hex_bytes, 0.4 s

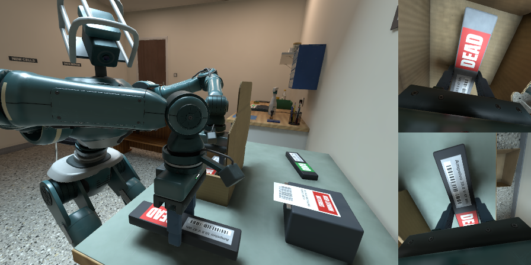R -20 256 271, -1 100 0, -34 0 -94, 48. L 54 280 541, 0 100 -1, -92 0 38, 48. Base. Camera 1153, 1 28 96, 100 -4 0

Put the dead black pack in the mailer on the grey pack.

800800800800800800A857FF80887A800800800754800800800
